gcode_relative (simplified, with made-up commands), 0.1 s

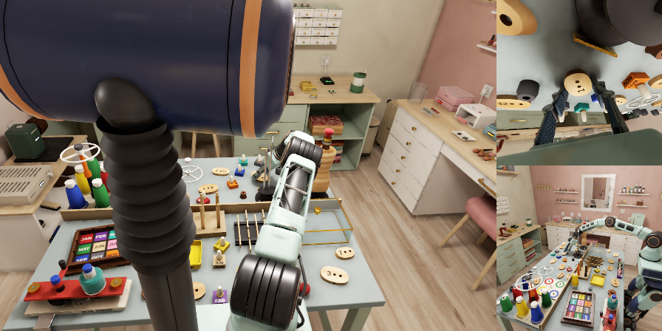R 798 -101 885, 43 34 -84, -62 79 0, 56. Base. Camera -283 74 1683, 82 -9 -57, -9 -100 3

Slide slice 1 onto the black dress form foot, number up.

G91 G1 X0.0 Y0.0 Z2.9 A0.0 B0.0 C0.0 S45.8
